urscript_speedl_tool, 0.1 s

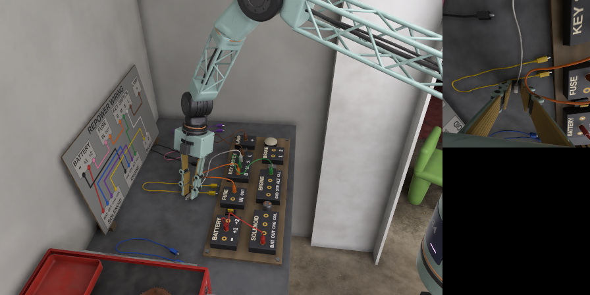R -173 997 1040, -16 96 -24, 85 1 -53, 29. Base. Camera 1027, -3 61 79, 100 6 0

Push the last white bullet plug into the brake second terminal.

speedl(in_tool([0.000, 0.000, 0.000, 0.00, 0.00, 0.00]), a=5)
rq_move(255)
set_base([0.000, 0.000, 0.00])
